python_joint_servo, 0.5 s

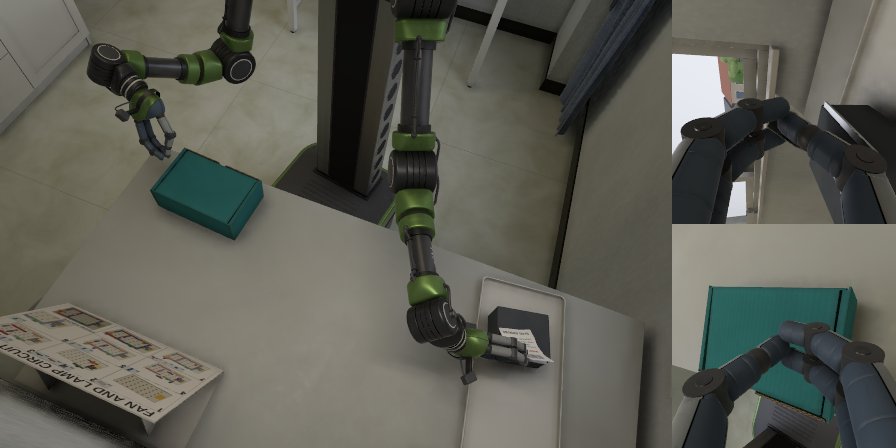R joints 22 9 111 83 -115 85, 517 -194 950, 35 54 -77, 33 -84 -44, 0, tips 0 -5 145, 12 5 146, -12 4 147. L joints 34 36 61 -39 -87 76, 500 748 930, -36 92 -18, 7 -16 -98, 0, tips 0 4 144, 12 -5 145, -12 -3 146. Torso joints 577. Base. Camera 929 520 1904, -43 -23 -87, -53 85 4
right.servo_j([0.384, 0.153, 1.940, 1.446, -2.004, 1.492])
right.gripper.move(0.000)
right.move_thumb(0.000, -0.005, 0.145)
right.move_index(0.012, 0.005, 0.146)
right.move_middle(-0.012, 0.004, 0.147)
left.servo_j([0.594, 0.628, 1.060, -0.676, -1.520, 1.330])
left.gripper.move(0.000)
left.move_thumb(0.000, 0.004, 0.144)
left.move_index(0.012, -0.005, 0.145)
left.move_middle(-0.012, -0.003, 0.146)
torso.move(0.577)
base.move(0.000, 0.000, 0.000)

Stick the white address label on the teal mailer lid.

right.move_thumb(0.000, -0.003, 0.145)
right.move_index(0.012, 0.004, 0.145)
right.move_middle(-0.012, 0.002, 0.145)
left.servo_j([0.594, 0.630, 1.059, -0.678, -1.521, 1.331])
left.move_thumb(0.000, 0.001, 0.143)
left.move_index(0.012, -0.002, 0.144)
left.move_middle(-0.012, 0.001, 0.144)
